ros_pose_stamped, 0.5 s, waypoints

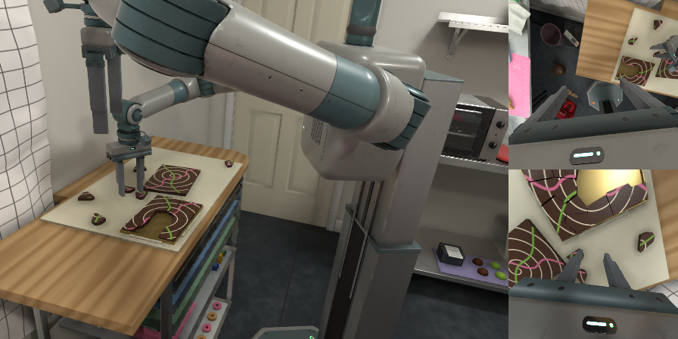R 615 -271 56, 0 0 -100, 82 58 0, 51. L 586 104 413, 0 0 -100, 0 -100 0, 128. Base. Camera 421 842 634, -17 -90 -40, -99 14 10
right_pose: {position: {x: 0.6150, y: -0.2708, z: 0.0565}, orientation: {x: -0.460, y: -0.888, z: -0.001, w: 0.001}}
right_gripper: {position: 0.0515}
left_pose: {position: {x: 0.5856, y: 0.1045, z: 0.4127}, orientation: {x: -1.000, y: -0.001, z: 0.001, w: 0.000}}
left_gripper: {position: 0.1280}
base: {forward: 0.0000, left: 0.0000, turn_left: 0.000}

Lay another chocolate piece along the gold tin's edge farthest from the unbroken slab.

right_pose: {position: {x: 0.6368, y: -0.3482, z: 0.0486}, orientation: {x: -0.174, y: -0.985, z: 0.000, w: -0.001}}
left_pose: {position: {x: 0.5856, y: 0.1041, z: 0.4127}, orientation: {x: -1.000, y: -0.001, z: 0.001, w: 0.000}}
